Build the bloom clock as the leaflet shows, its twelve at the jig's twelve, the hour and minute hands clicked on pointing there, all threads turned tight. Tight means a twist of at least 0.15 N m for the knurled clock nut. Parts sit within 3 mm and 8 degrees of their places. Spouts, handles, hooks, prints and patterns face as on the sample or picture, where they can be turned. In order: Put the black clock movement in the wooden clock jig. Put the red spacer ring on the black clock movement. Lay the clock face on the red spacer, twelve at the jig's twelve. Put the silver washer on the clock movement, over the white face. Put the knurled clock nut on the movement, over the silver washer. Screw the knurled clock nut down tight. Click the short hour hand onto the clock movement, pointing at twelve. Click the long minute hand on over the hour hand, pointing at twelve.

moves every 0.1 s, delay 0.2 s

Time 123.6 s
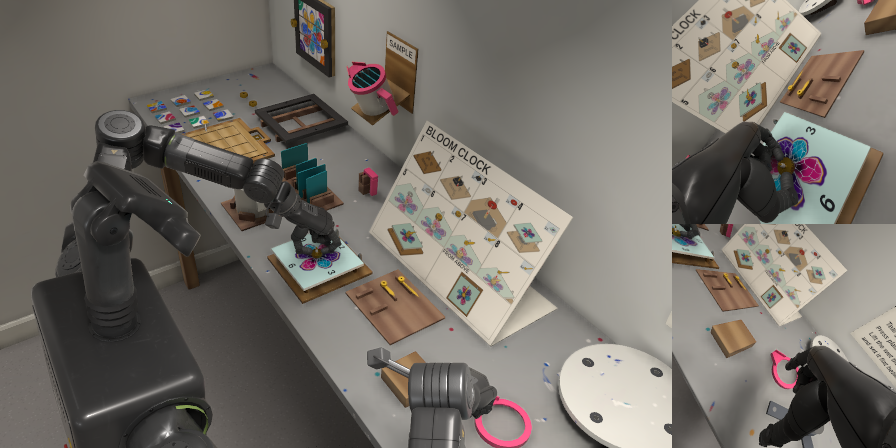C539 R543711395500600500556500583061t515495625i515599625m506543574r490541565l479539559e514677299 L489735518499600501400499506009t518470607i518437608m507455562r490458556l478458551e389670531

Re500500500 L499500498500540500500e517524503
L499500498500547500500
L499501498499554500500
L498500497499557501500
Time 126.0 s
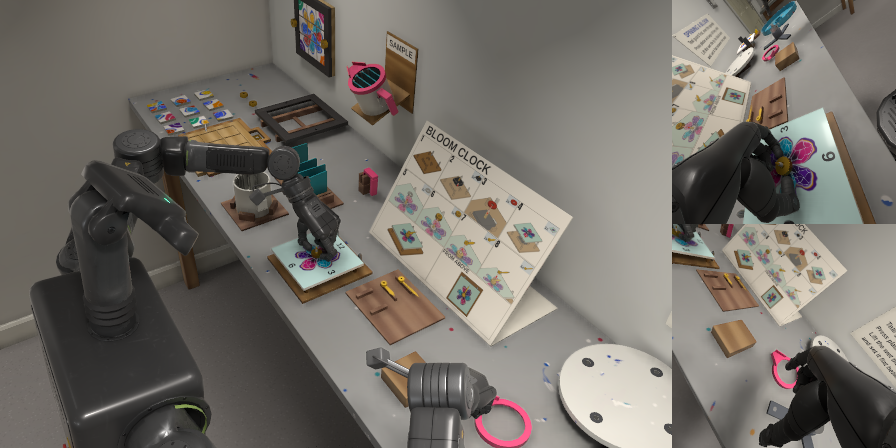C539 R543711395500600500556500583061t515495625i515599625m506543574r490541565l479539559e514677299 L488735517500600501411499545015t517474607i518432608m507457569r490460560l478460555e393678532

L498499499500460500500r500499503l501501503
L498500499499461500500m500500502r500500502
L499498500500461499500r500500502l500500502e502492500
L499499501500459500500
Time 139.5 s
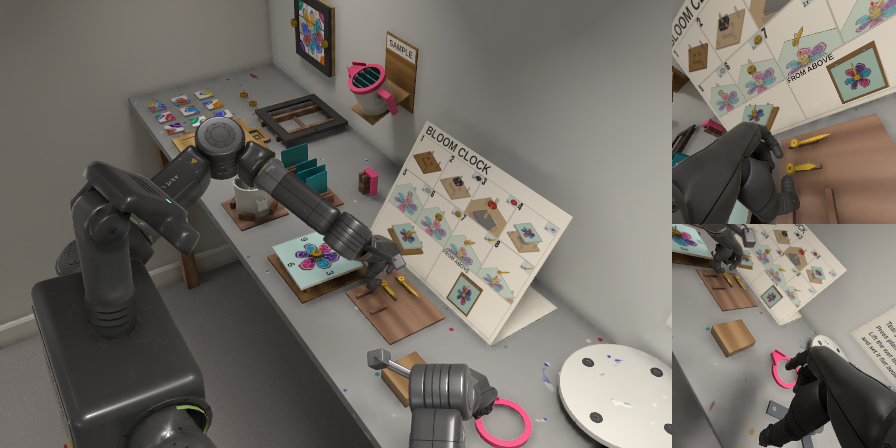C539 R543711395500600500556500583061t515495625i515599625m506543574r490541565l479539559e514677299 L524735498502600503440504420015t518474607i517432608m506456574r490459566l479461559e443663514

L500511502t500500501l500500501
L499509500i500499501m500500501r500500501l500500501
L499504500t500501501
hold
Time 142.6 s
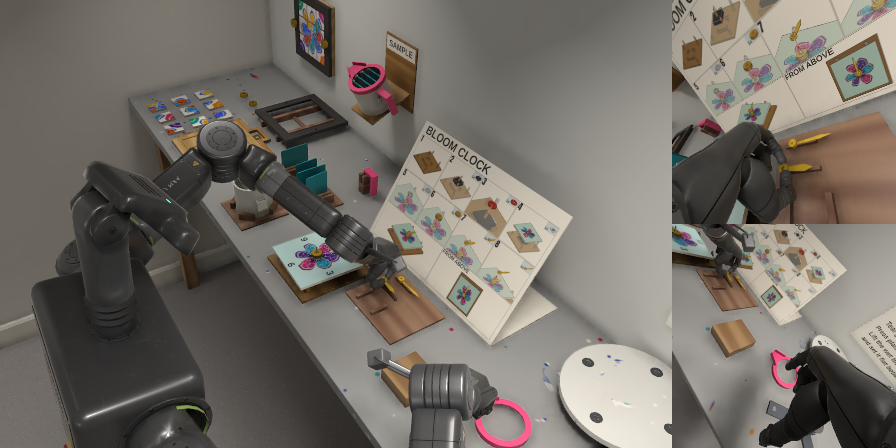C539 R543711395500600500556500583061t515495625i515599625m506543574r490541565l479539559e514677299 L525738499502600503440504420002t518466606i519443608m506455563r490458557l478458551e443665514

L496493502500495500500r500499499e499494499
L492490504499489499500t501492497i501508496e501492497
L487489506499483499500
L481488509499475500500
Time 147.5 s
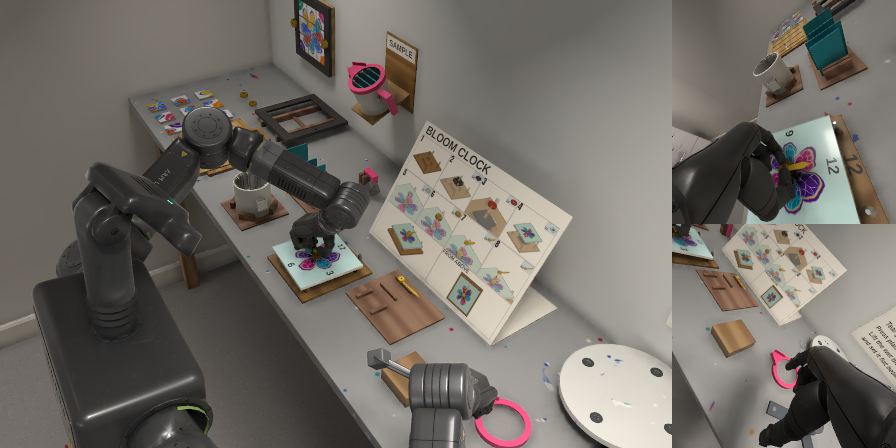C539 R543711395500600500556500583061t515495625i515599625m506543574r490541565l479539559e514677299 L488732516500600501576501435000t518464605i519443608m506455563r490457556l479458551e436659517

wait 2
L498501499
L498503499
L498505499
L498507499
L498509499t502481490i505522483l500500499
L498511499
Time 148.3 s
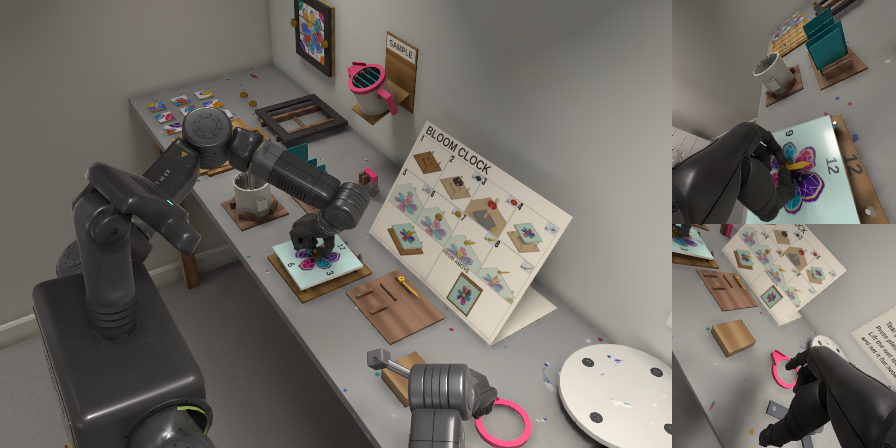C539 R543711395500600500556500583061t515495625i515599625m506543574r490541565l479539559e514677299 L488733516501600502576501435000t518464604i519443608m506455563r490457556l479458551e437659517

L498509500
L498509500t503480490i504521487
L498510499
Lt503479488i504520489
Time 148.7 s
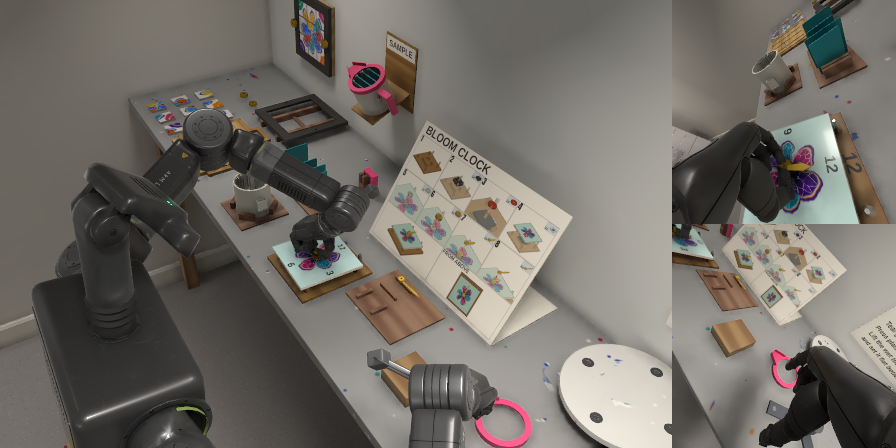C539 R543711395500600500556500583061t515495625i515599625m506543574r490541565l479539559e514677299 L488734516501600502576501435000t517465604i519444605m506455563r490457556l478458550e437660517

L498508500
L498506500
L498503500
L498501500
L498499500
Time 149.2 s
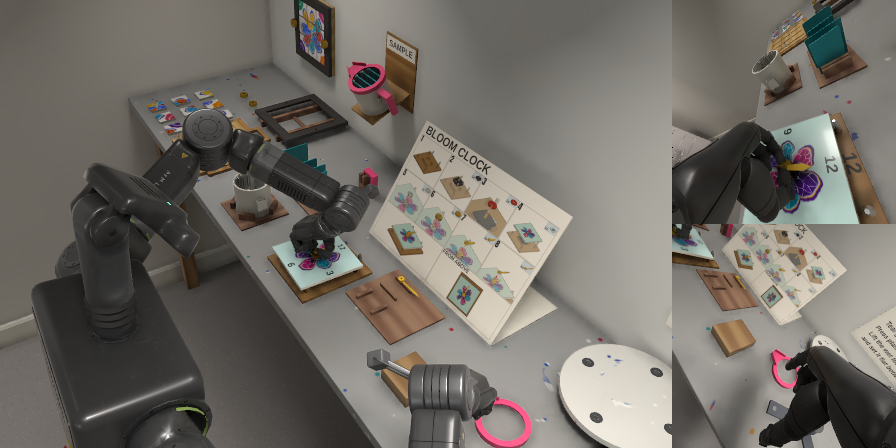C539 R543711395500600500556500583061t515495625i515599625m506543574r490541565l479539559e514677299 L488734516501600502576501435000t517465605i519444606m506455563r490457556l478458550e437660517

L498498500
L498497500i505521486
L498497500500499500500
L498497500500494500500e504498497
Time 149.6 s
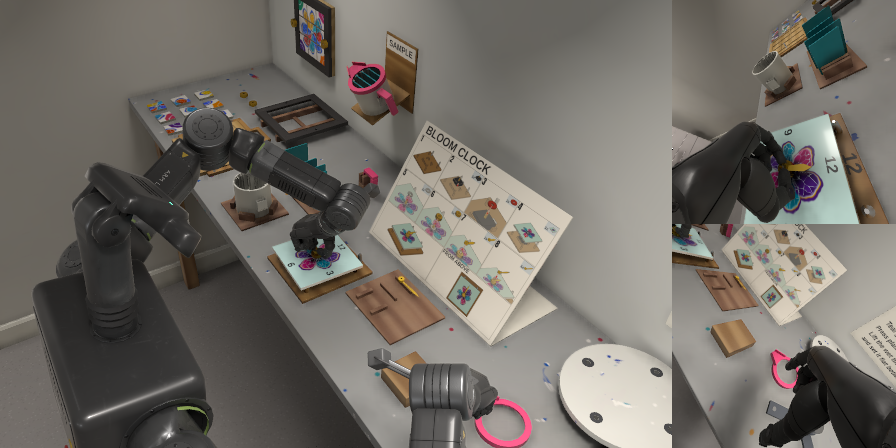C539 R543711395500600500556500583061t515495625i515599625m506543574r490541565l479539559e514677299 L488733516500600501576501435000t517465606i519444608m506455563r490457556l478458550e437660517

L499497500500490500500
L499497500500492500500
hold
hold
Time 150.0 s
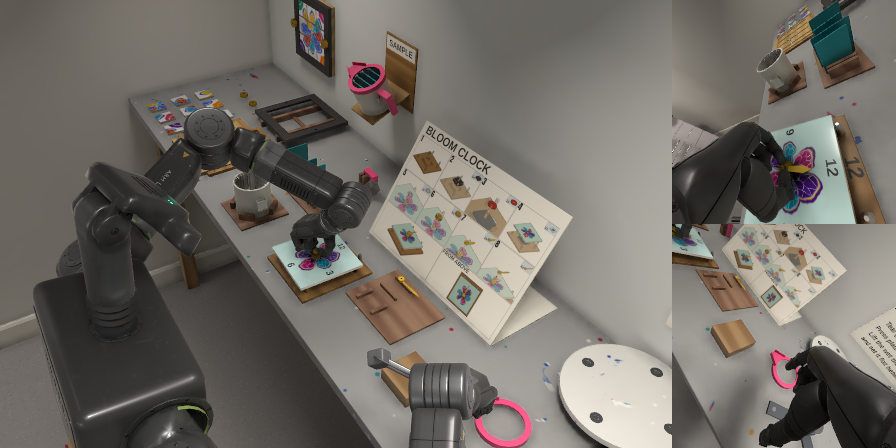C539 R543711395500600500556500583061t515495625i515599625m506543574r490541565l479539559e514677299 L488733516500600501582501442000t516465606i519444608m506455563r490457556l478458550e438659517

L498497500501495500500
L498497500501491500500t505478486i505521484
L499498499500489500500
L499498499499490499500
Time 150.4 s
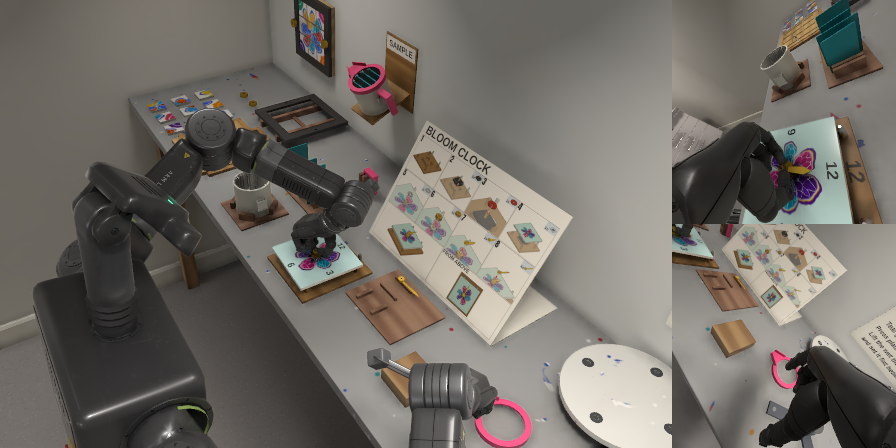C539 R543711395500600500556500583061t515495625i515599625m506543574r490541565l479539559e514677299 L488733517500600502585502447000t515465606i519444608m506455563r490457556l478458550e438660516

L498498500500493499500
hold
L498498499500499500500
hold
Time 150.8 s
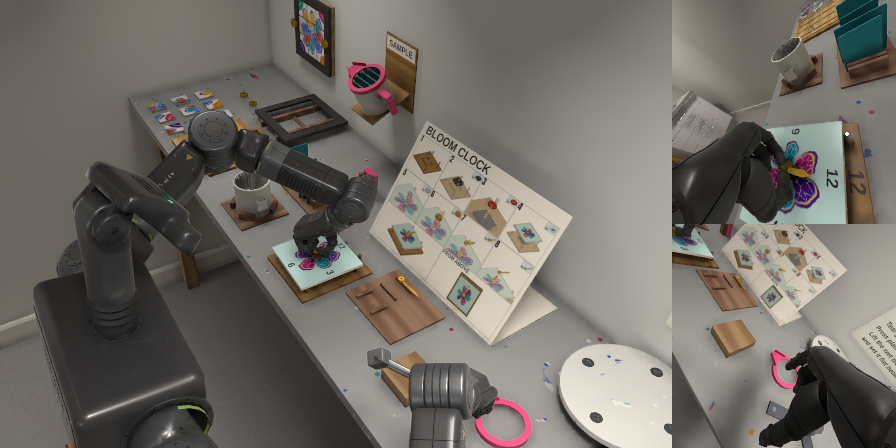C539 R543711395500600500556500583061t515495625i515599625m506543574r490541565l479539559e514677299 L488733517500600502590501457000t515465606i519444608m506455563r490457556l478458550e439661516

hold
Lt503488494i502512493
Lt501500500i500501500
Lt500501500i500499500
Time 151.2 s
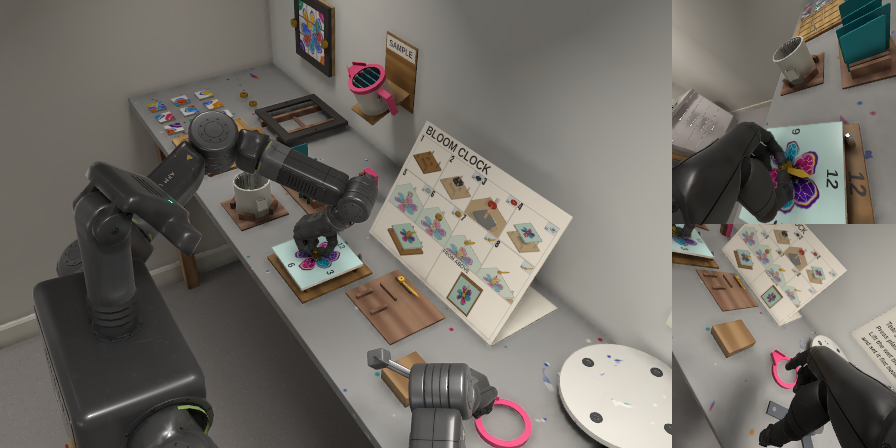C539 R543711395500600500556500583061t515495625i515599625m506543574r490541565l479539559e514677299 L488733516500600502590501457000t515465606i519444608m506455563r490457556l478458550e439661516

L499497500t500501499
L499493500t500502500i499498499e500493497
L499487500500502500500t500503500i499498499e500487495
L505483498500508500500t501508501i499490498m500501504r500502503l501502502e505484491
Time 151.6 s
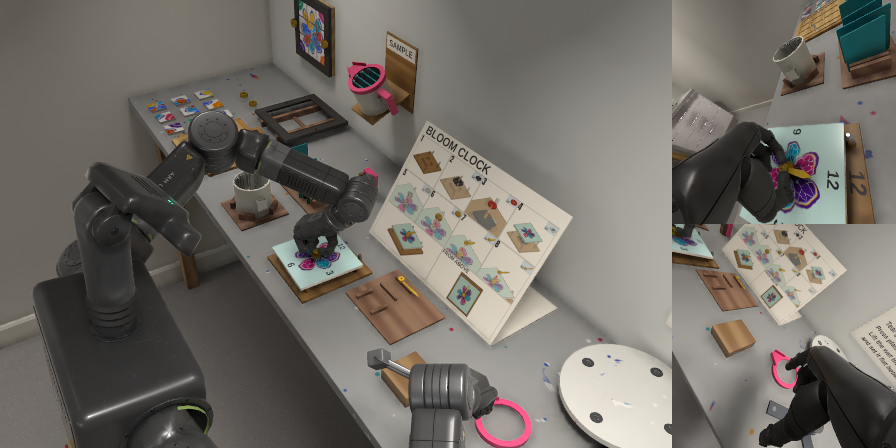C539 R543711395500600500556500583061t515495625i515599625m506543574r490541565l479539559e514677299 L488732516500600501590501457003t514467606i519442610m506455563r490457556l478458550e439660516

L513487494500517500500t502506501i499491499m500502507r500501503l501502505e509487489
L524492492500526500500t502503499i499494499m500502508r500502507l500501504e513491487
L531499490500533501500t502500499m500500506r500500504l500501506e516496486
L536501488501538501500m500499505
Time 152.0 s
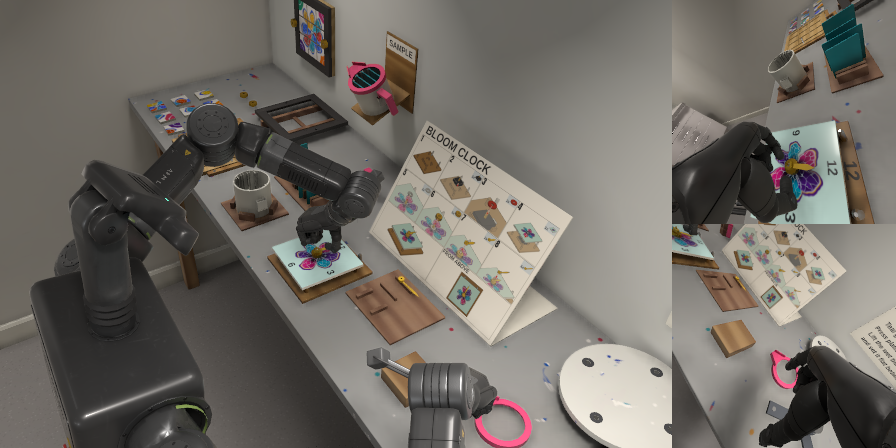C539 R543710395500600500556500583061t515495625i515599625m506543574r490541565l479539559e514676299 L493727514500600502579501439013t516473607i517433608m506457569r490458560l478460554e442654512

L537501487501540500500r500500502l501501504
L536503487500540500500r500500502
L537504487500541500500
L537504487500541499500r500500502
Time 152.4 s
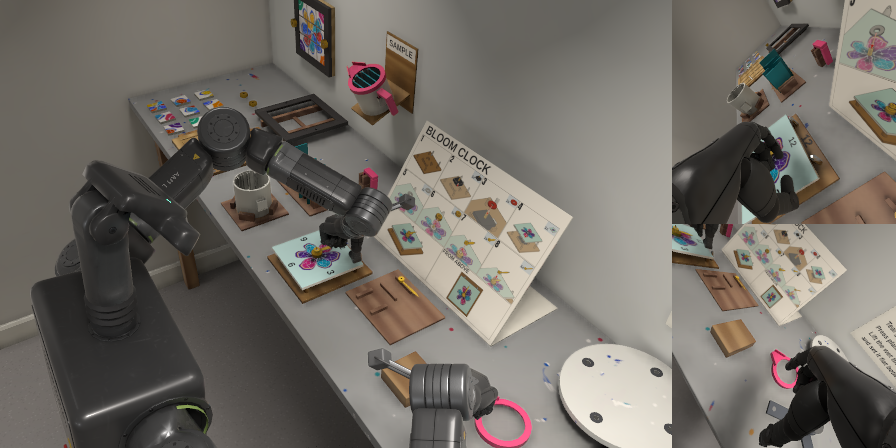C539 R543711395500600500556500583061t515495625i515599625m506543574r490541565l479539559e514677299 L509728509499600502535502406013t517473606i517433608m506457574r490459563l479461559e447654507

L536504487501540499500
L533504489501537499500r500501501
L530505490500533499500r500501501
L524506492500528499500e500505502
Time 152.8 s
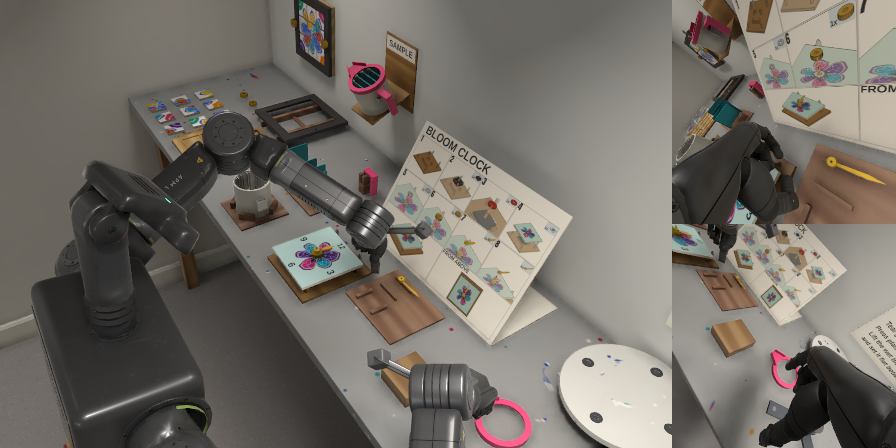C539 R543711395500600500556500583061t515495625i515599625m506543574r490541565l479539559e514677299 L524730504500600503480503402013t517473606i517433608m506456574r490459565l479461559e449656506

L518507494500522499500e501504501
L512508496500514499500
L508508498500507499500
L503507499500503499500
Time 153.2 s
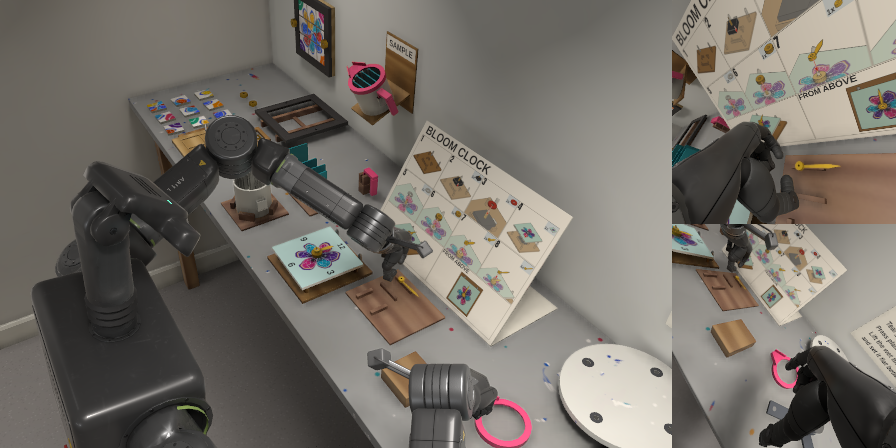C539 R543711395500600500556500583061t515495625i515599625m506543574r490541565l479539559e514677299 L533733501501600503450504414013t517473606i517433608m506456574r490460566l479461559e450658507

L500504500
hold
hold
hold
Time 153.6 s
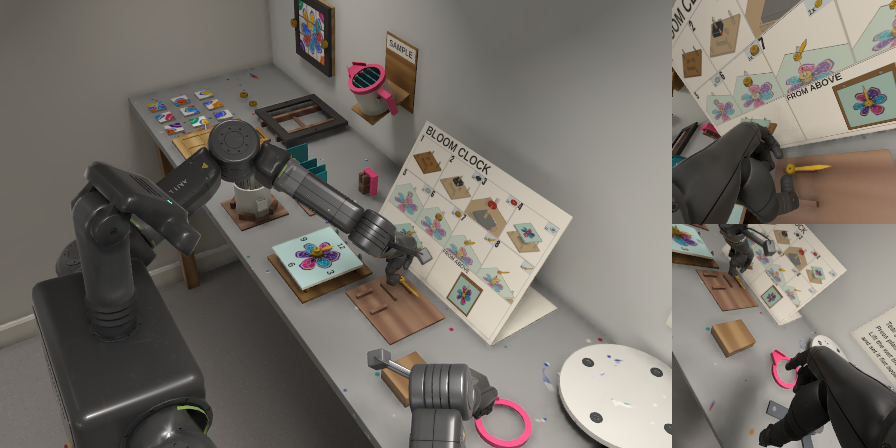C539 R543711395500600500556500583061t515495625i515599625m506543574r490541565l479539559e514677299 L534735501502600503447504415013t517473606i517433608m506456574r490460566l479461559e451660507

L500504502
L500508503
L500512503
L500511503
L499509501
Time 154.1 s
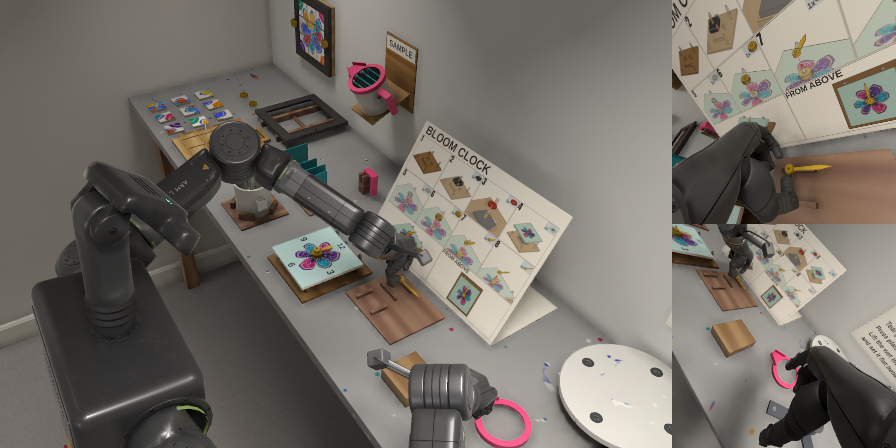C539 R543711395500600500556500583061t515495625i515599625m506543574r490541565l479539559e514677299 L534738502502600503447504415013t517473606i517433608m506456574r490460566l479461559e451662507

L499504501
hold
hold
L499499500
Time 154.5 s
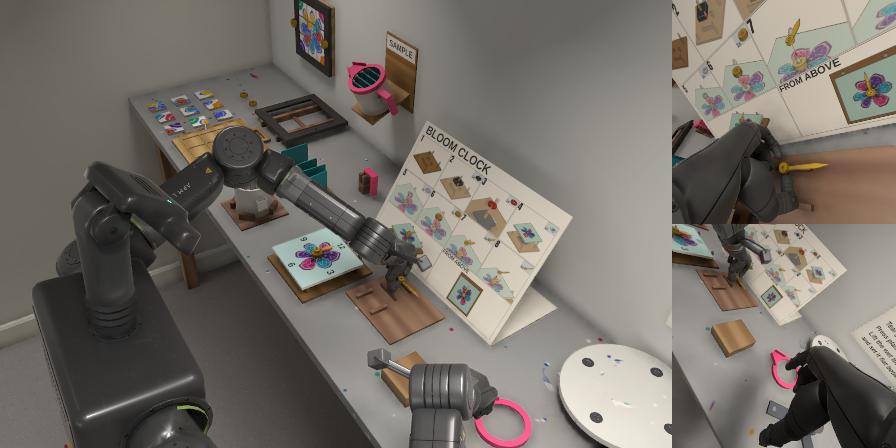C539 R543711395500600500556500583061t515495625i515599625m506543574r490541565l479539559e514677299 L535741502502600503447504415013t517473606i517433608m506456574r490460566l479461559e452663507

hold
hold
Lt500495500i500505500
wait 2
Li501505500
Li500505500
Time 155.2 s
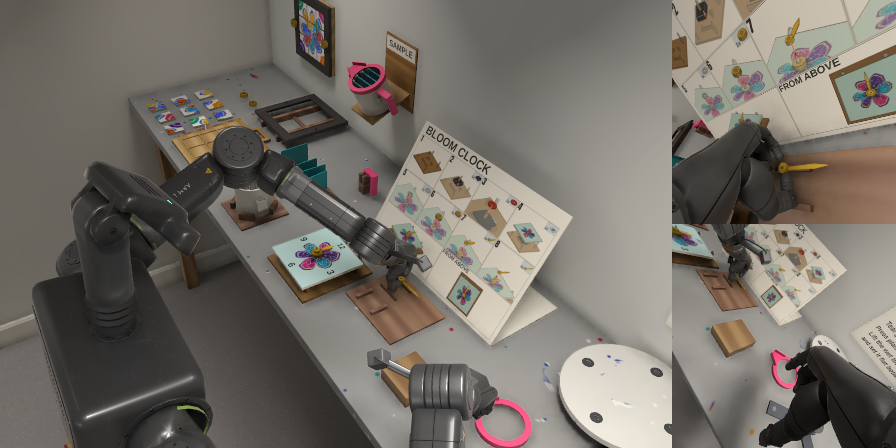C539 R543711395500600500556500583061t515495625i515599625m506543574r490541565l479539559e514677299 L535741502502600503447504415007t517469606i518437608m506456574r490460566l479461559e452663507

Lt501499500i501505500
Lt500497500i500505500
Lt500498500i500503500
Lt500499499i500502499
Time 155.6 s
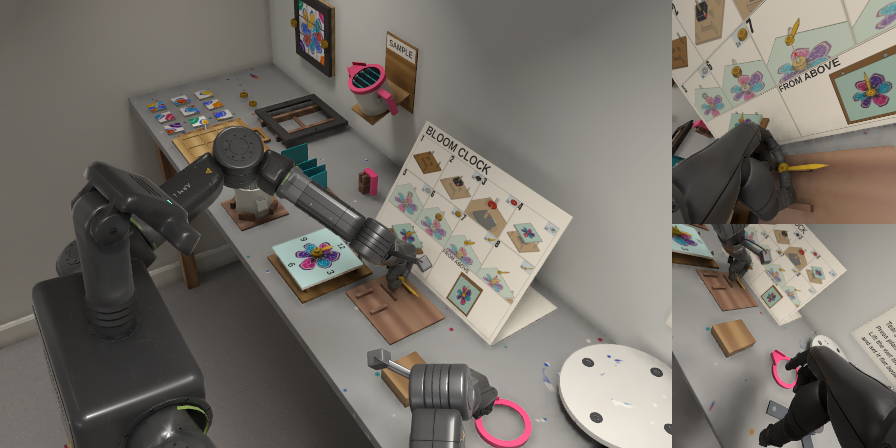C539 R543711395500600500556500583061t515495625i515599625m506543574r490541565l479539559e514677299 L535741502502600503447504415003t517467607i518442608m506456574r490460566l479461559e452663507

Lt501497498i501504497m500500497r500500497l500499498
L498498500l501500497
L498496500t500495498i501505497m500500497r500500497l501499497
L499494500i501505498m500500497r500500497l501499497
L499493501m500500497
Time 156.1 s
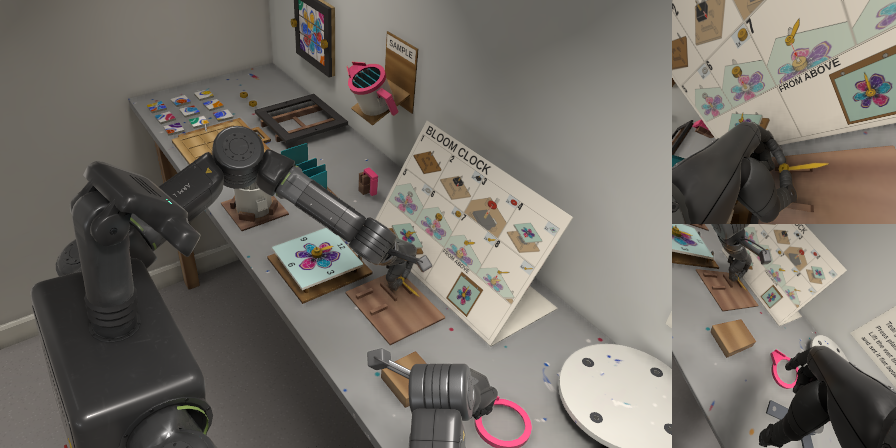C539 R543711395500600500556500583061t515495625i515599625m506543574r490541565l479539559e514677299 L535741502502600503447504415002t518467606i519443608m506456571r490460563l479461557e452663507

L499493501m500500497r500500497l500500498
L499494500m500500497r500499497l500500498
L499496500
L499497500m500500497r500499497l500499498
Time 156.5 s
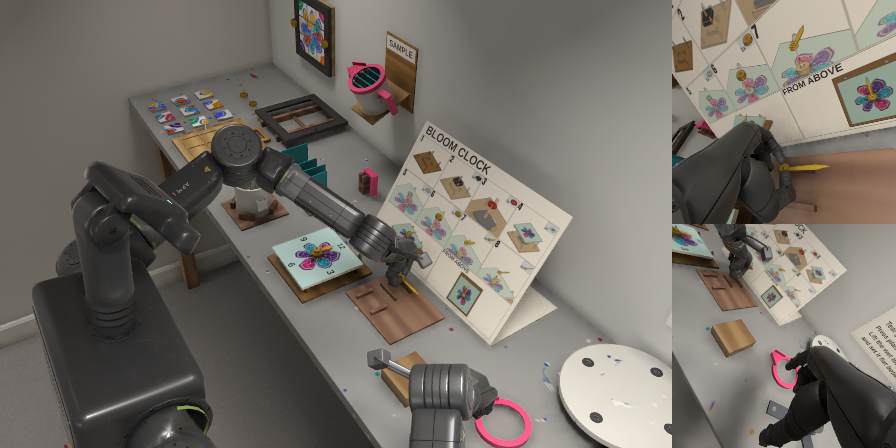C539 R543711395500600500556500583061t515495625i515599625m506543574r490541565l479539559e514677299 L535739502502600503447504415002t517466606i519443608m506456568r490460560l479460554e451662507

hold
hold
Lm500499498r500499499l500499499
hold
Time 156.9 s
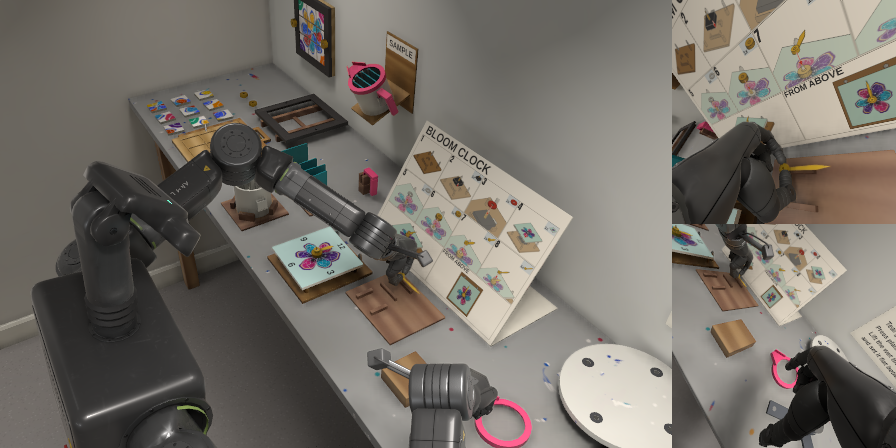C539 R543711395500600500556500583061t515495625i515599625m506543574r490541565l479539559e514677299 L535738502502600503447504415002t517466606i519443608m506456564r490458557l478459552e451662507

hold
L497496501500498500500t501494497i501507496r500499499
L495493501500495500500i501508496
L490489503500490500500t501493497e501491496
L484488504500484500500
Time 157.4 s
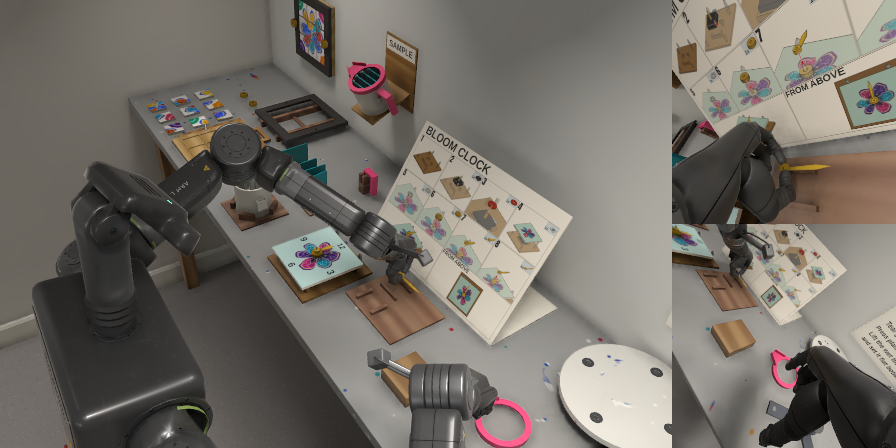C539 R543711395500600500556500583061t515495625i515599625m506543574r490541565l479539559e514677299 L534737502502600504450504413002t518466606i518443608m506455563r490457556l478458551e451661507

L476487508500476500500
L469489510499471501500
L463489512499466501500e496494501
L460489512500463500500e494493502
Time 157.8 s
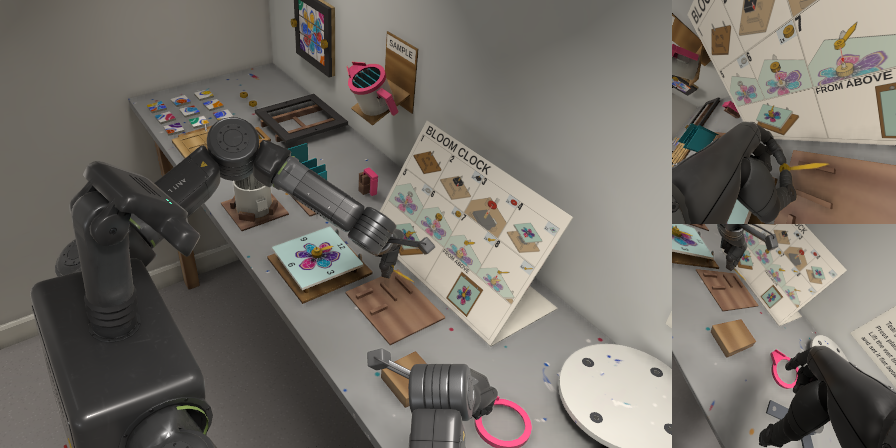C539 R543711395500600500556500583061t515495625i515599625m506543574r490541565l479539559e514677299 L525732505501600503479503402002t518466607i518443608m506455563r490457556l478458551e450658507

L459490513500462500500e495494502
L459490513500462501500
L459490514500461501500
L460491513500463501500
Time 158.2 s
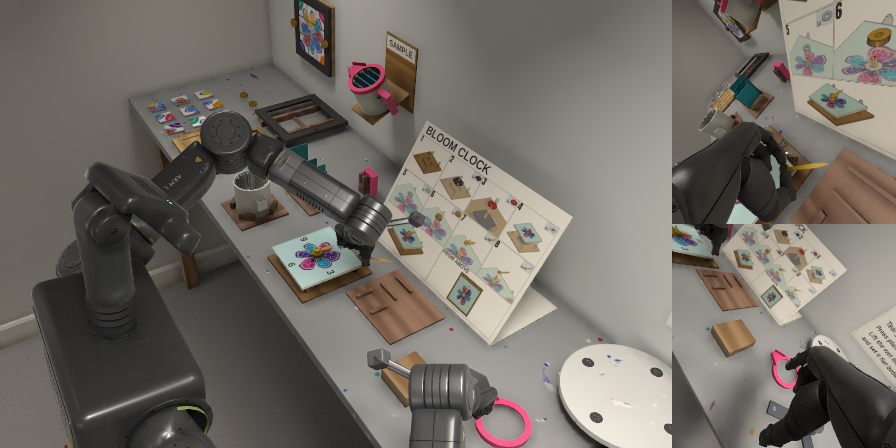C539 R543711395500600500556500583061t515495625i515599625m506543574r490541565l479539559e514677299 L509728510499600503531503405002t518466607i518443608m506455563r490457556l478458551e447655508

L464493512499467501500
L468495510499471500500e488499509
L474497508500476500500
L479500506500482500500
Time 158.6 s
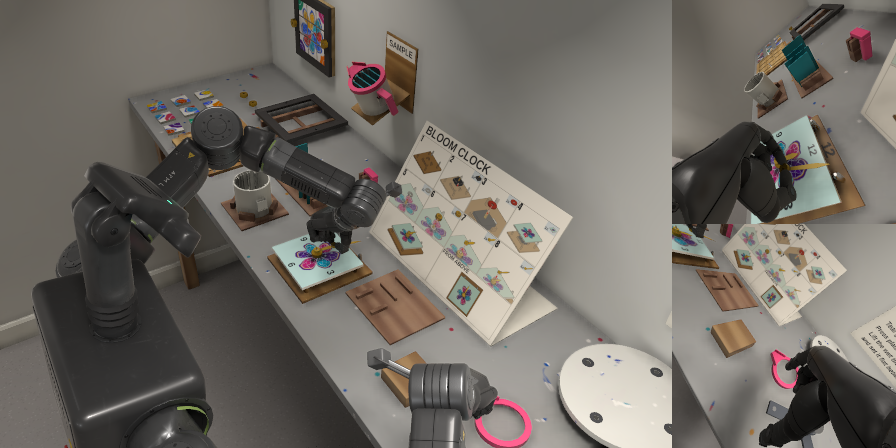C539 R543711395500600500556500583061t515495625i515599625m506543574r490541565l479539559e514677299 L495726515498600502571503430002t518466607i518443608m506455563r490457556l478458551e441655512

L485505505500488501500
L490506503499494501500
L495505502
L497503501
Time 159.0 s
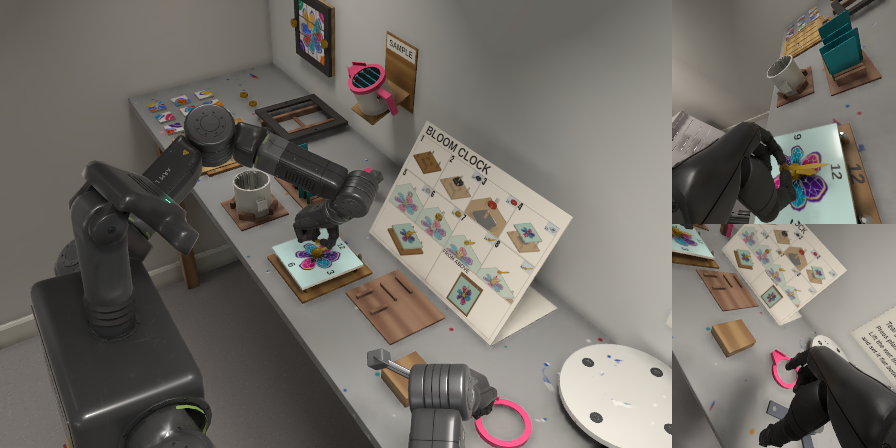C539 R543711395500600500556500583061t515495625i515599625m506543574r490541565l479539559e514677299 L488727517497600501583503445002t518466607i518443608m506455563r490457556l478458551e439656515

L499501500
hold
hold
hold
hold
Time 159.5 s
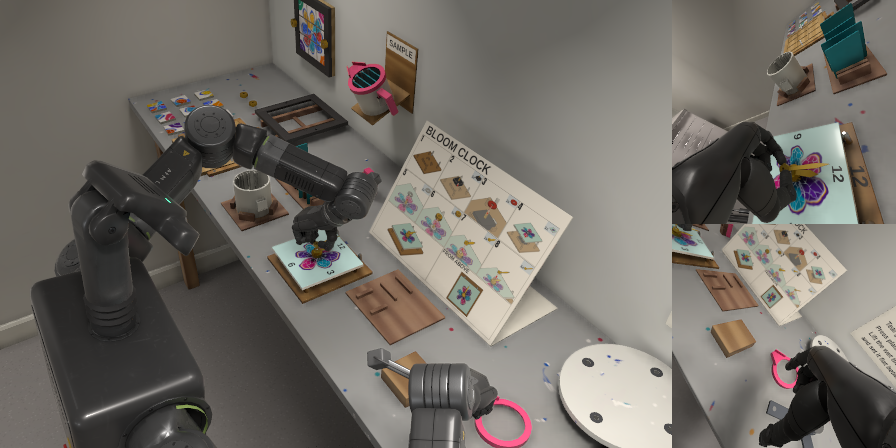C539 R543711395500600500556500583061t515495625i515599625m506543574r490541565l479539559e514677299 L488728517497600501583503445002t518466607i518443608m506455563r490457556l478458551e438657515

L499500500
L499500500501502500500
hold
L499500500500503500500
hold
L498500500500502499500
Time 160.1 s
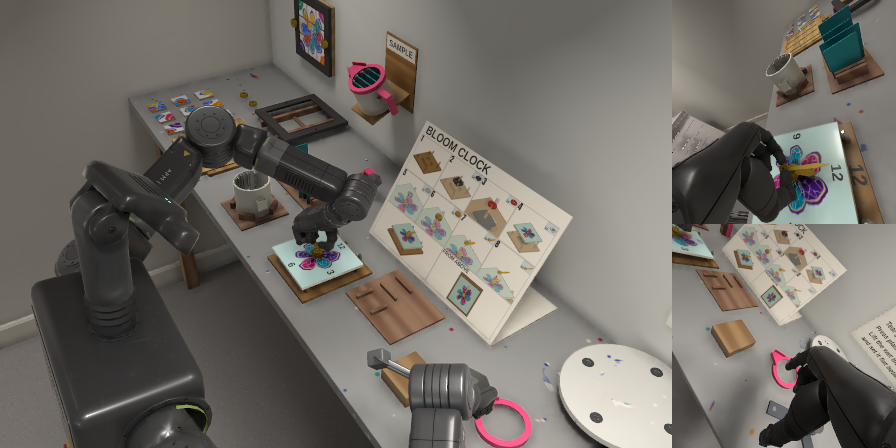C539 R543711395500600500556500583061t515495625i515599625m506543574r490541565l479539559e514677299 L488728517497600502582504443002t518466607i518443608m506455563r490457556l478458551e439657515

hold
hold
L499500501
L499501501
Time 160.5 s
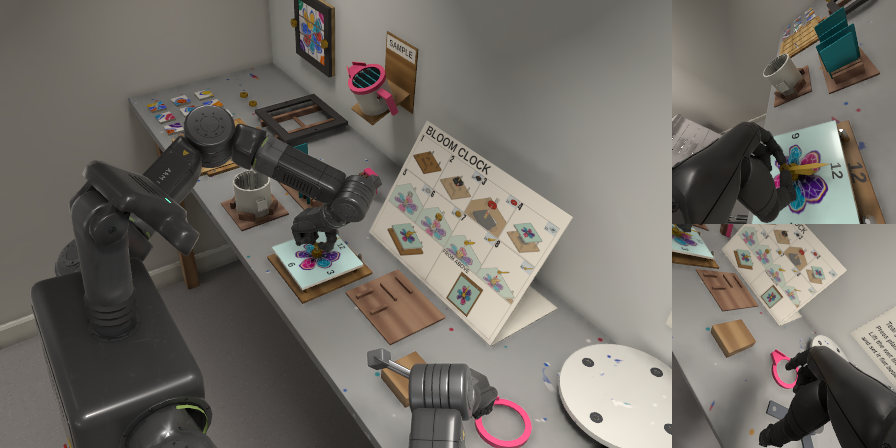C539 R543711395500600500556500583061t515495625i515599625m506543574r490541565l479539559e514677299 L488729517497600502581503441002t518466607i518443608m506455563r490457556l478458551e438657515

L499502500
L499502500
Lt500493497i502509495
hold
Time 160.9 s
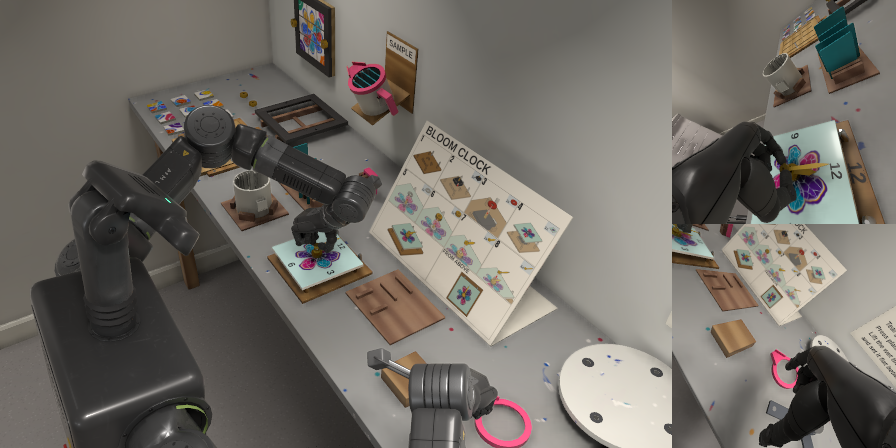C539 R543711395500600500556500583061t515495625i515599625m506543574r490541565l479539559e514677299 L488730517497600502581503441002t518466607i518443608m506455563r490457556l478458551e438657515

hold
L499500500t501487493i503513491m500500501r500500501
L499502500t502480488i504519486
Lt503477486i505522484
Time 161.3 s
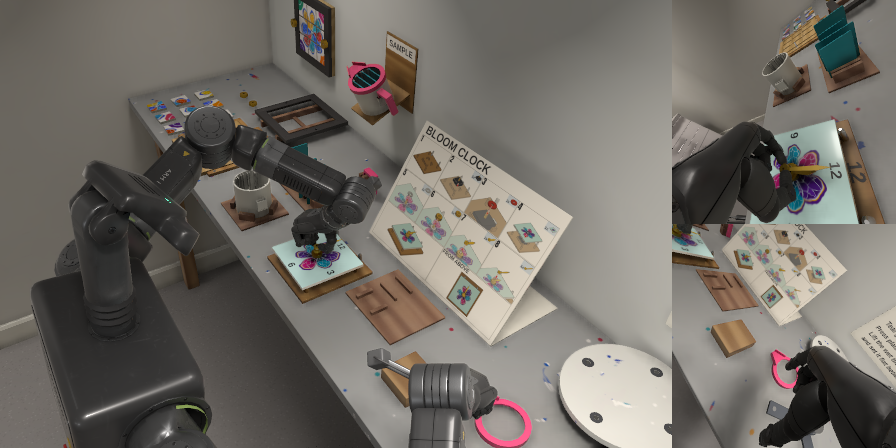C539 R543711395500600500556500583061t515495625i515599625m506543574r490541565l479539559e514677299 L488730517497600502581503441002t517466607i519443608m506455563r490457556l478458551e438658515

L498500499i505522483r499500499
Lm500500499
Lt503477485
hold
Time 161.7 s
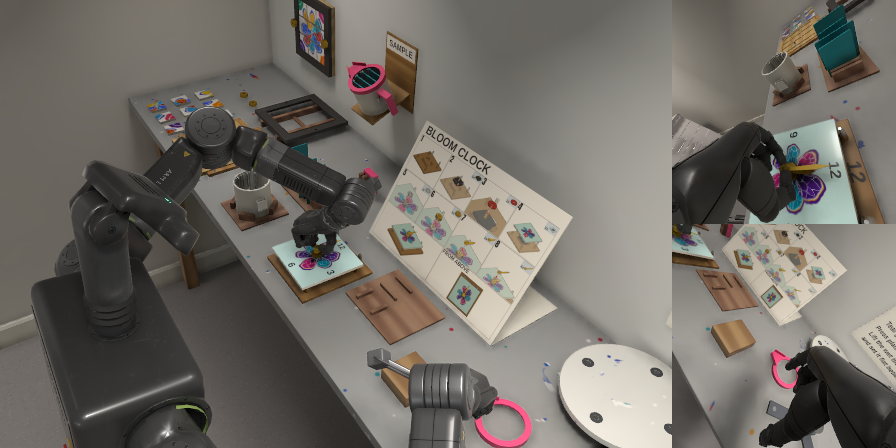C539 R543711395500600500556500583061t515495625i515599625m506543574r490541565l479539559e514677299 L488731517497600502581503441002t518466607i519443609m506455564r490457556l478458551e438658516

hold
hold
L499499500500498500500
L499500500500497500500
L499501500
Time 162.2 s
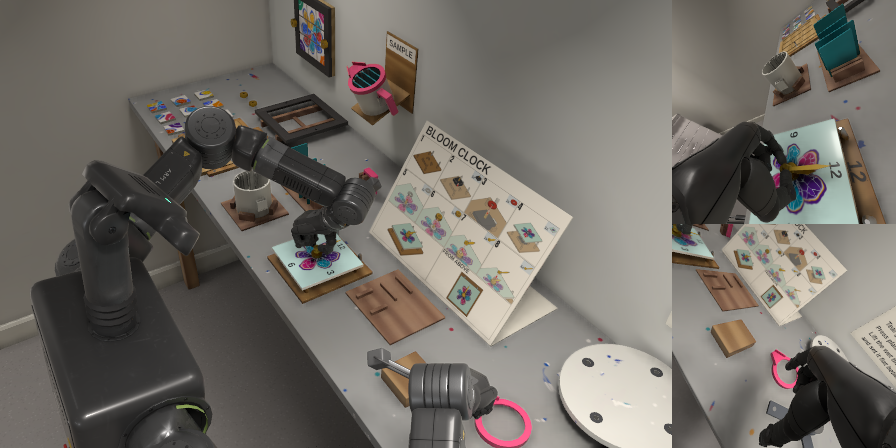C539 R543711395500600500556500583061t515495625i515599625m506543574r490541565l479539559e514677299 L488730517497600502581503442002t518466607i519443609m506455563r489457556l478458551e438658516

L498503500
L498505500
L499507500
L498508500
